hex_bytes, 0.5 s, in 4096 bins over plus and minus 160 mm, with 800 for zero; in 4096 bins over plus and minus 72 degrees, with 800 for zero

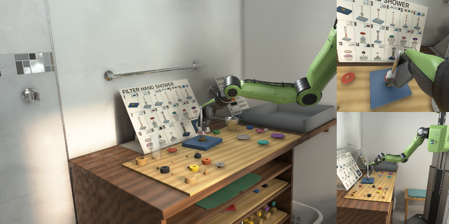R 125 338 1242, -36 93 -12, -31 0 95, 14, tips 16 27 124, 16 68 125, 7 45 63, -10 43 56. Base. Camera 427, -1 21 98, 100 6 0

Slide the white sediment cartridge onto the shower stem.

800800800800800800CC87F07208307E88E8829800800800800800800800800800
